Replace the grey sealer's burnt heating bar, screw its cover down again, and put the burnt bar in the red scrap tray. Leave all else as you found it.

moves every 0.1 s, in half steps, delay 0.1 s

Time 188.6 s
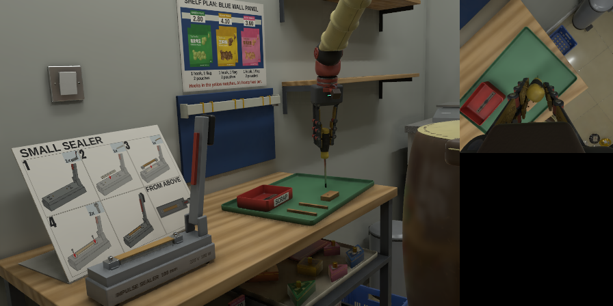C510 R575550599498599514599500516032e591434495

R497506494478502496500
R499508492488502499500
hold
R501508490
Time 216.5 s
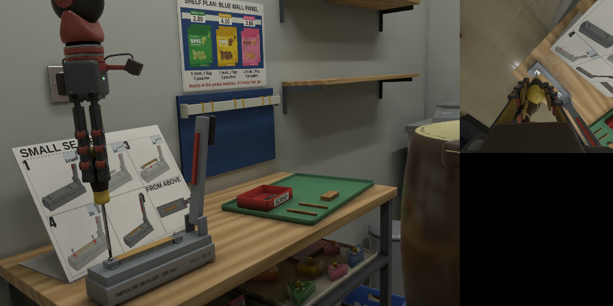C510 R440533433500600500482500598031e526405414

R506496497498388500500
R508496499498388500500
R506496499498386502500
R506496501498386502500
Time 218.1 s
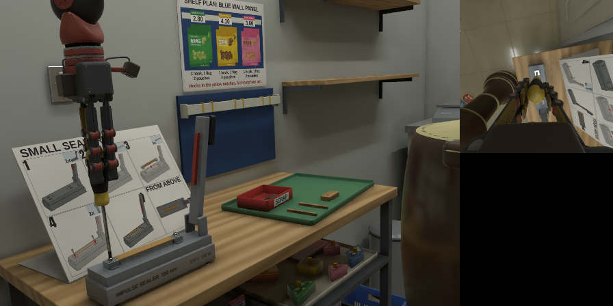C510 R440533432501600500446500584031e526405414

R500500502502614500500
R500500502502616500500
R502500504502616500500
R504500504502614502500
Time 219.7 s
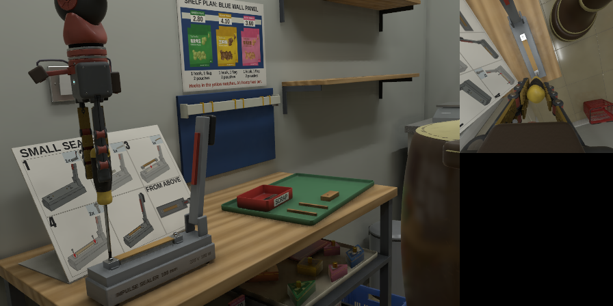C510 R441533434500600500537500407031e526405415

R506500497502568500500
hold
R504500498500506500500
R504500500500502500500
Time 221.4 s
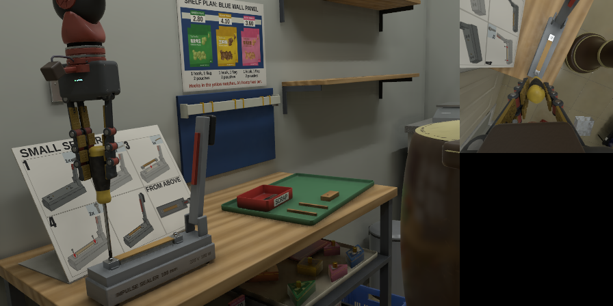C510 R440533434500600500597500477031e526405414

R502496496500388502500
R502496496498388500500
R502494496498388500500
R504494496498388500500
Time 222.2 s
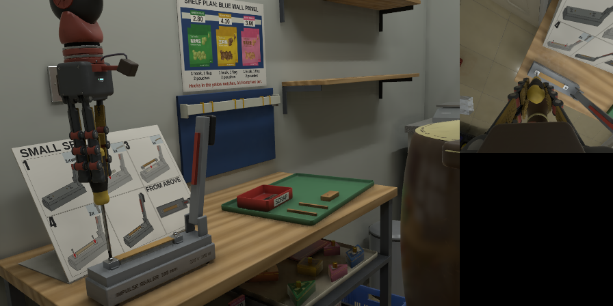C510 R440533433500600500513500599031e526405414

R506496497498388500500
R506496497498388500500
R508496499498386500500
R508494499498386502500
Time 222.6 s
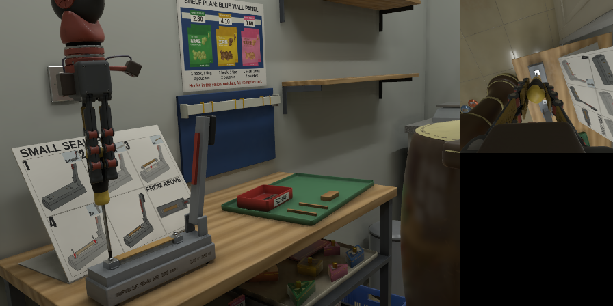C510 R440533433500600500436500577031e526405414

R506496499498388502500
R506496501500388500500
R506496501500394500500
R504500500500434500500
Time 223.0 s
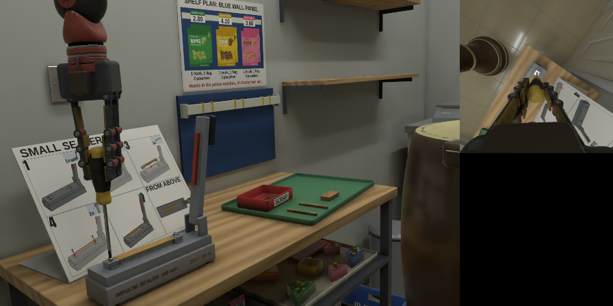C510 R441533433500600500400500504031e527404414

R504502500500484500500
R504502498500542500500
R502502498500588500500
R502500496502610500500
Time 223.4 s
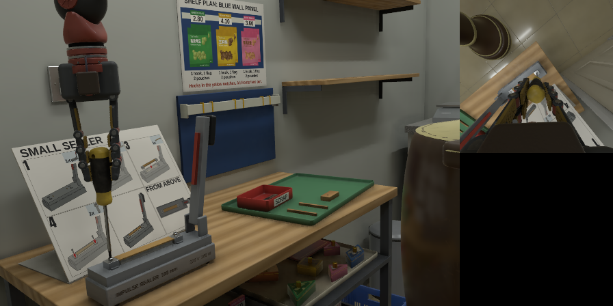C510 R441533433500600500401500487031e527404414

R500500496502614500500
R500500498502614500500
R500500500500614500500
R502500500500614502500
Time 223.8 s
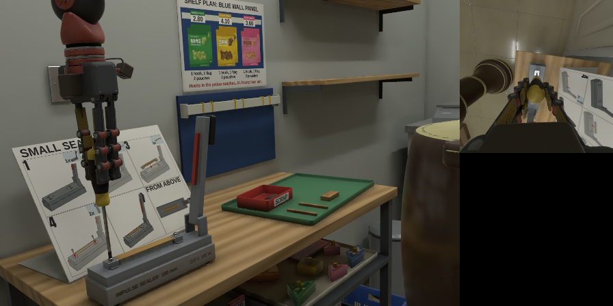C510 R440533432501600501423500563031e526405413

R502500500500614502500
R500500502502614500500
R500500502502614500500
R502500502502614500500
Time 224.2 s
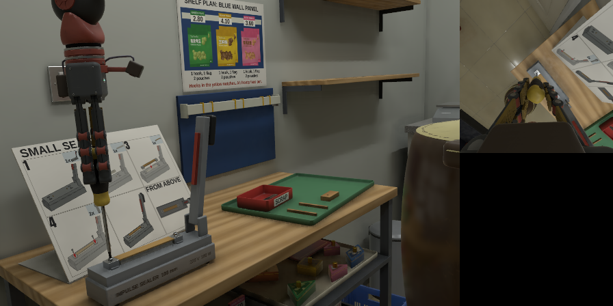C510 R440533433500600500494500600031e526405414

R502500502502614502500
R504500504502614502500
R504500504502616500500
R504500504502616500500
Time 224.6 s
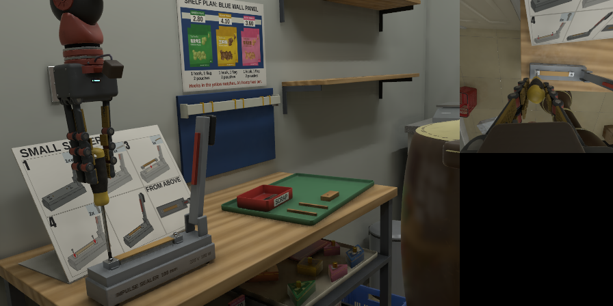C510 R440534433500600500570500571031e526406414

R504500502502614500500
R506500501504614500500
R508500501504614500500
R508500499502614500500
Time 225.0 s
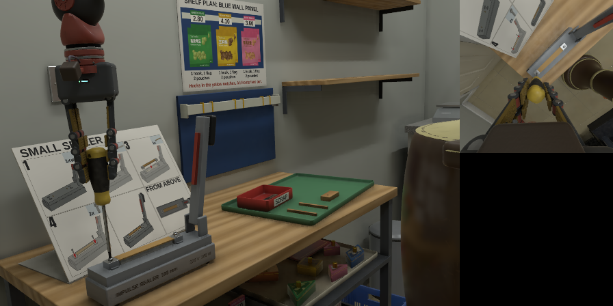C510 R440534434500600500600500496031e526406415

R508500499502614500500
R506500499502614500500
R506500497502614500500
R506500497502614498500
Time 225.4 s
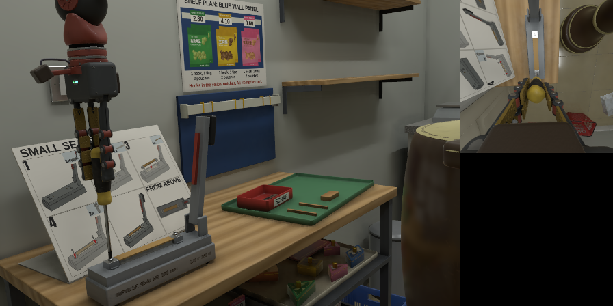C510 R441534434500600500564500423031e526405415

R508500497502606500500
R506500497502568500500
hold
hold
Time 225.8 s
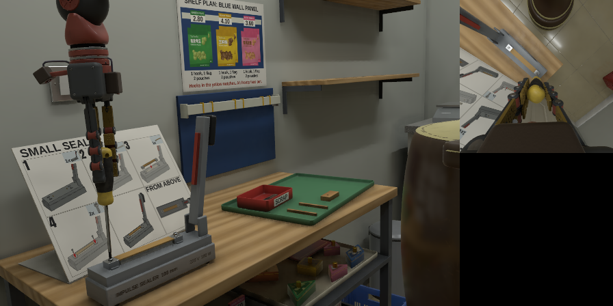C510 R441534434500600500500500400031e527405414

R504500500500502500500
hold
hold
R504496498
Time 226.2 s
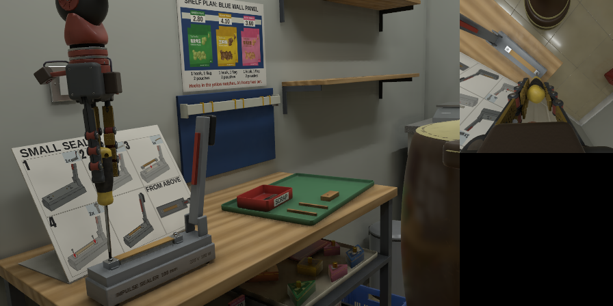C510 R441534434500600500498500400031e527405415

R504492498502492500500
R504492500500458500500
R502492500500420500500
R500494500500400500500
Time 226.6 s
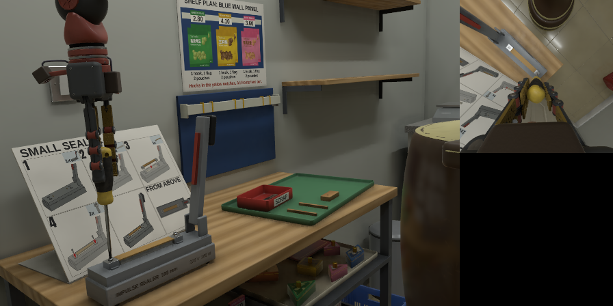C510 R441533434500600500510500401031e527404414

R500494500500398500500
R500496500498398500500
R500496498498398500500
R500496498498396500500
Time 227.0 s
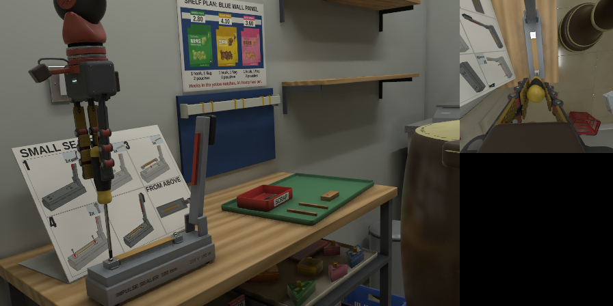C510 R440533434500600500575500434031e526405414

R500496498498396500500
R502496498498398500500
R502494496498398502500
R502494496500396502500
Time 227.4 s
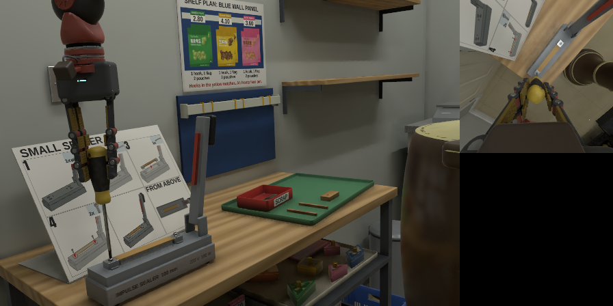C510 R440533434500600500600500504031e526405414

R502494496500396500500
R504496496500398500500
R504496496498398500500
R504496498498398500500
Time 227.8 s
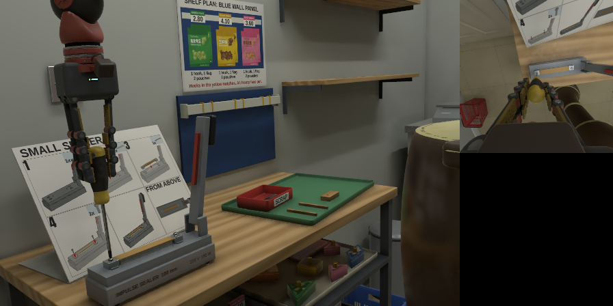C510 R440533433500600500570500572031e526405414

R504496498498398500500
R506496497498396500500
R506496495500404500500
R504500498500440502500
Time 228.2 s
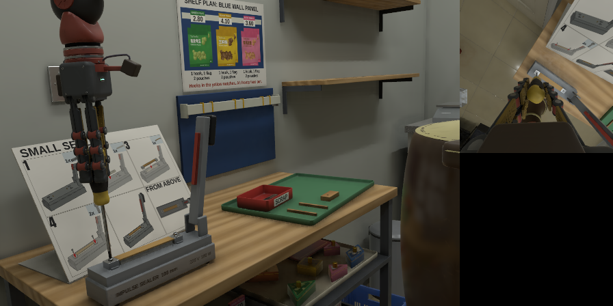C510 R440533433500600500501500600031e526405414

R504504498500484500500
R504504500500538500500
R502504502502578500500
R502502502502598500500
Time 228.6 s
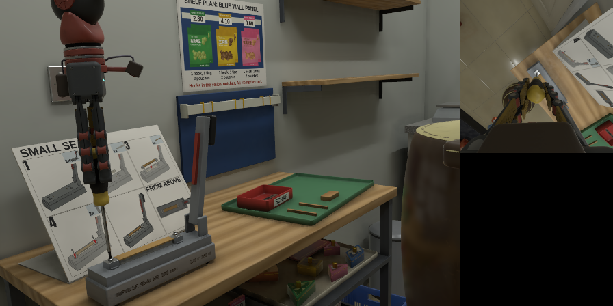C510 R440534433500600500486500599031e526405414

R502502502502602500500
R504502502502602500500
R504502502502602500500
R506502501502604500500
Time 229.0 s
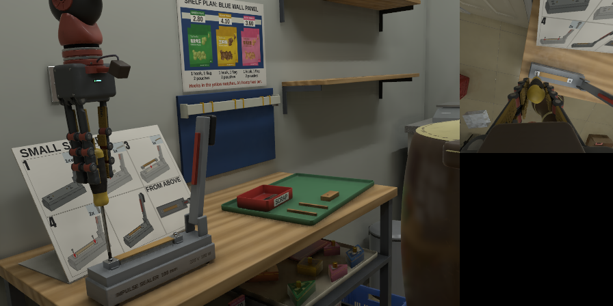C510 R439534433501600500555499584031e525406414

R506502501502604502500
R506502501502602502500
R506502501502602500500
R506502501500602500500
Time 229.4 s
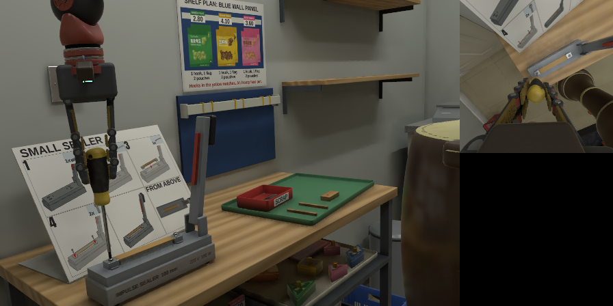C510 R440534434500600500597500525031e526406414

R508502501502602500500
R508502499502604502500
R508502499502604502500
R508502499502604500500
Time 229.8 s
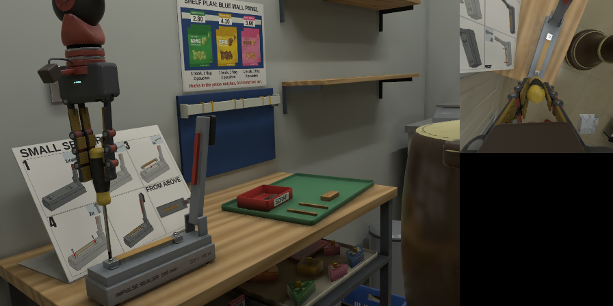C510 R440534434500600500588500453031e526406415

R506502499502604500500
R506502497502604500500
R506502497502598500500
R506502497502564500500
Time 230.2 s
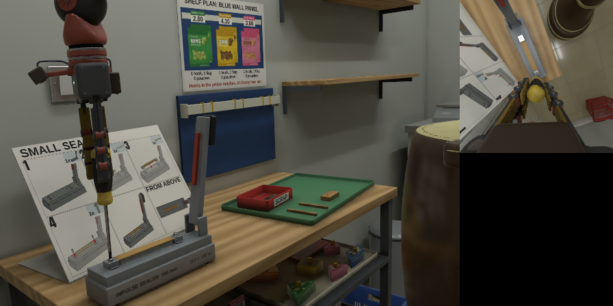C510 R441534434500600500534500406031e526405415

Re486498501
hold
R504502500500506500500
hold
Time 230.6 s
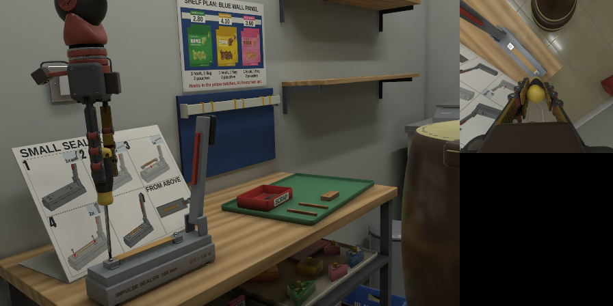C510 R441534434501600500508500400031e526405415

hold
R506502497502498502500
R504500498502490502500
R504492500
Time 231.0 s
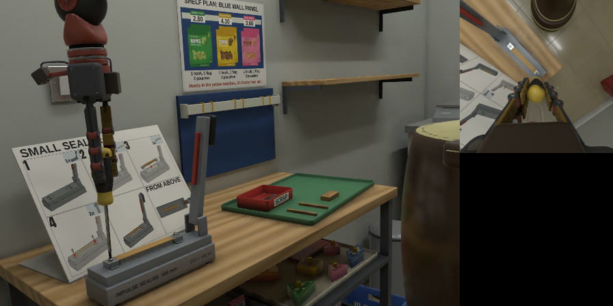C510 R441534434500600500509500400031e526404415

R504482502500494500500
R513476511500484500500
R526476522500470500500
R544482538500462500500
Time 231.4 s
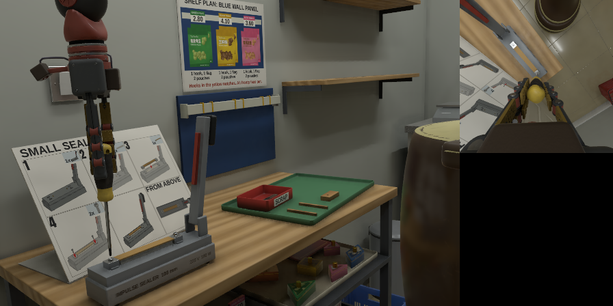C510 R441532435500600500518500402031e527403415

R557486553500460500500
R562490562498460500500
R563490564498462500500
R558492557500462500500
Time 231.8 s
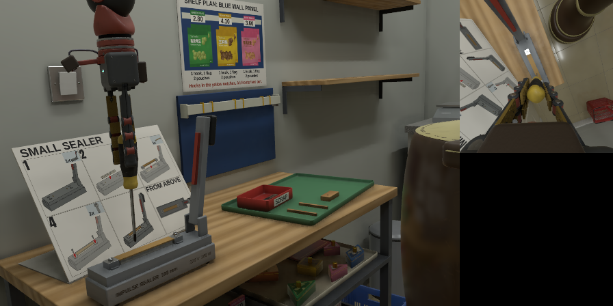C510 R452529446500600500545500411031e534398420

R551494547502460500500
R538500535502460498500
R524504522500456498500
R513504511500434500500
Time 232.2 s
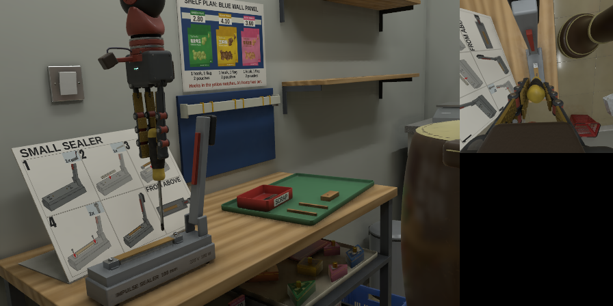C510 R462529456500600500569500427031e540395424

R506500503500410500500
R504496500500396500500
R504496498498394500500
R504496498498394500500
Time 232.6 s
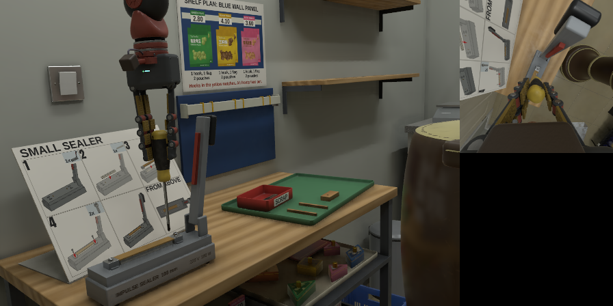C510 R463530458501600500598500480031e540395425

R504496500498394502500
R502496500498394502500
R502496500498394500500
R502496498500394500500
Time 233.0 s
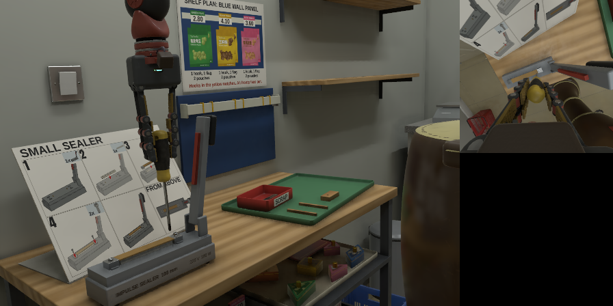C510 R464530458500600500584500555031e540395425

R504496498500394502500
R504494498500394502500
R504494500498394500500
R502496500498394500500
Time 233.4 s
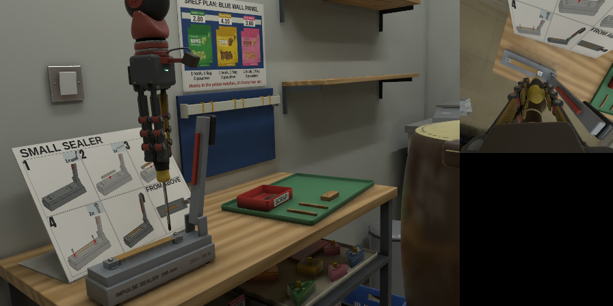C510 R464530458500600500521500598031e540395425

R502498500498394500500
R504496500500394502500
R504494498500392502500
R504494498500392500500
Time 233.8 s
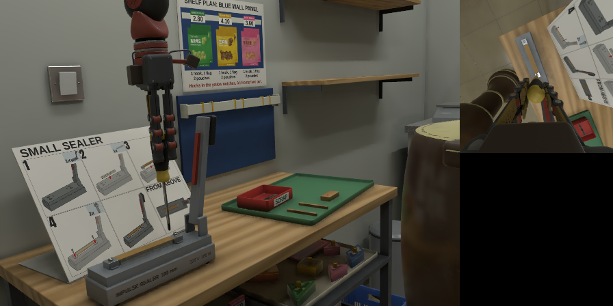C510 R463530458500600500446500584031e540395425

R502496498500394500500
R502496500498394500500
R504496500498394502500
R504496500498394502500
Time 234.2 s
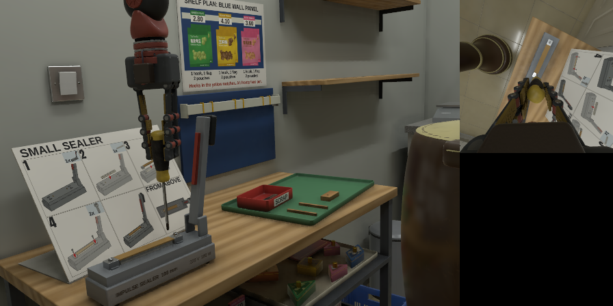C510 R463530458500600500402500520031e540395425

R504496498500402500500
R502494498500438500500
R502496498500476500500
R504496500
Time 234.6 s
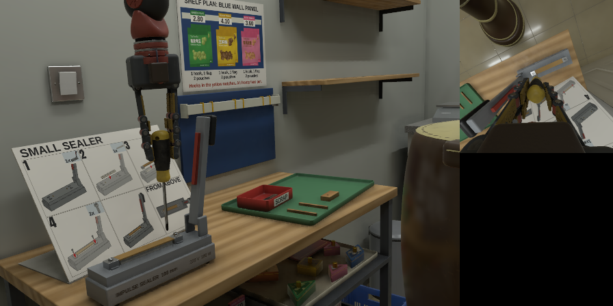C510 R463530458500600500410500457031e540395425

hold
hold
hold
hold
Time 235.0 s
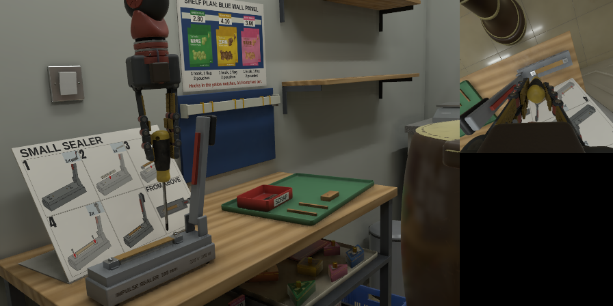C510 R464530458500600500411500455031e540395425

hold
R513496505500514500500
R521498510500530500500
R521500510500538502500
R515502507500540500500
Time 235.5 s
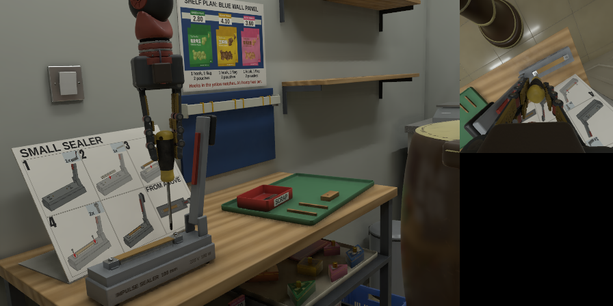C510 R466531459500600500405500468031e541395426

R506502503502548500500
R502500500502558500500
R500498496500564500500
R502496498500560500500
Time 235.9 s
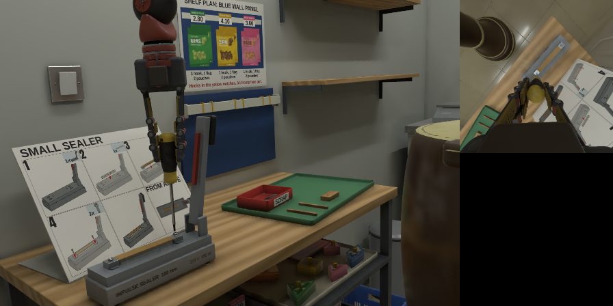C510 R467532460500600500400500506031e541395426

R504502500500538500500
R504508500500520500500
R502508498500544500500
R500502498502582500500
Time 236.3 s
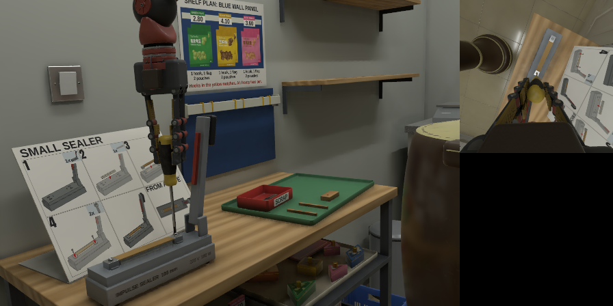C510 R467533460500600500406500534031e541396426

R500500498502600500500
R500500500502604500500
R500500502500604500500
R502500502500604502500
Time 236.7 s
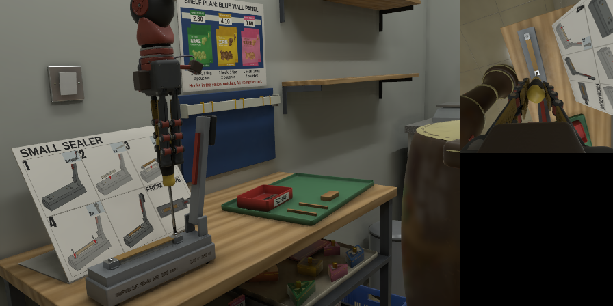C510 R466533460501600500452500588031e540396426

R502500502502606502500
R502500502502606500500
R502500502502604500500
R504500502502604500500
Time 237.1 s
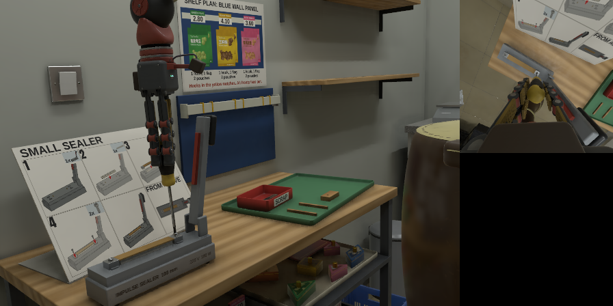C510 R465533461500600500528500596031e540397427

R504500502502606500500
R506500501502606500500
R506500501502604500500
R506500501502604500500
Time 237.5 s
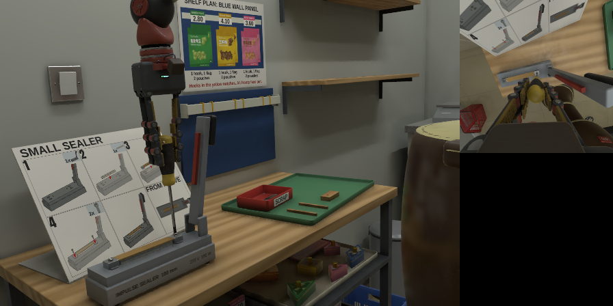C510 R465533461500600500587500549031e540397427

R506500501502606500500
R508500499502606500500
R508500499502606500500
R508500499502604500500
